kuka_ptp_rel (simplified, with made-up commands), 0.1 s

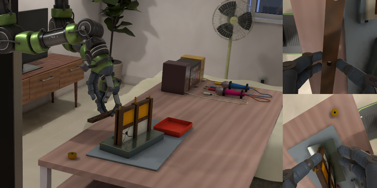R joints -8 9 99 -16 -72 -157, 579 -181 218, -1 0 -100, -96 27 1, 30, tips 0 -23 145, 12 24 146, -12 23 146. L joints -28 -3 90 -20 -51 -149, 469 50 77, 0 0 -100, 100 -7 0, 21, tips 0 18 144, 12 -20 146, -12 -19 146. Torso joints 843. Base. Camera 1440 -1504 700, -45 85 -28, 87 48 6

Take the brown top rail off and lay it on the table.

R: PTP_REL {A1 -1.75, A2 1.83, A3 -2.62, A4 -0.27, A5 1.04, A6 -0.34}
R: GRIP(27.9)
R: SET_thumb({thumb_x 0.0, thumb_y -2.3, thumb_z 1.7})
R: SET_index({index_x 0.0, index_y 2.6, index_z 1.5})
R: SET_middle({middle_x 0.0, middle_y 2.8, middle_z 1.8})
L: PTP_REL {A1 0.07, A2 0.38, A3 -2.43, A4 -0.75, A5 1.93, A6 1.02}
L: GRIP(6.2)
